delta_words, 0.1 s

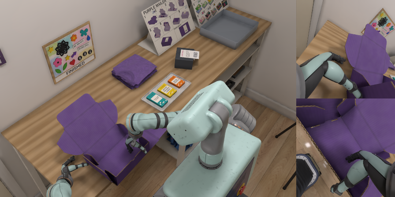R -44 1135 724, 46 85 -24, -75 52 41, 81, tips 13 -6 103, 17 88 105, 3 88 105. L -301 1109 658, 62 27 73, 77 -39 -51, 81, tips 13 16 100, 18 -88 105, 3 -90 105. Base. Camera 1974, 0 73 68, 100 0 0

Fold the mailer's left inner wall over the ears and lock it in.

R right 1 down 9 tipnear 1 tipright 1t500500500i500501500m502525492 L right 17 up 5 away 13 tipaway 2 cw 3 tipleft 1t501499501i500499500m500500500 B500500500
